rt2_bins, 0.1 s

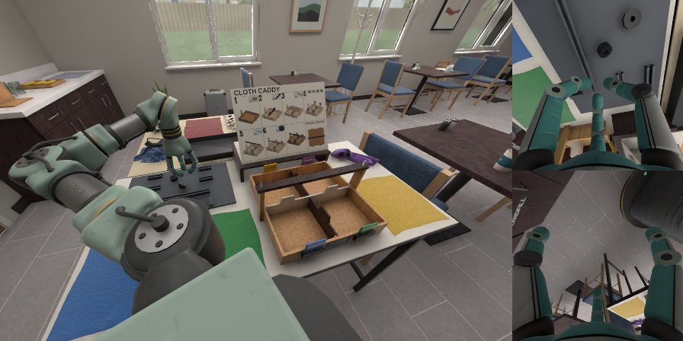R 335 -406 241, 0 0 -100, 0 100 0, 142, tips 0 -82 147, 71 41 147, -71 41 147. L 103 645 118, 0 0 -100, 3 100 0, 21, tips 0 19 147, 16 -9 147, -16 -9 146. Base. Head 58 40. Camera 67 73 542, 40 65 -64, 85 -53 0

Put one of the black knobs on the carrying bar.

0 128 128 128 128 128 128 0 128 128 128 128 128 128 128 128 128 122 133 122 128 128 128 215 128 128 128 128 128 128 128 128 128 128 128 128 128 128
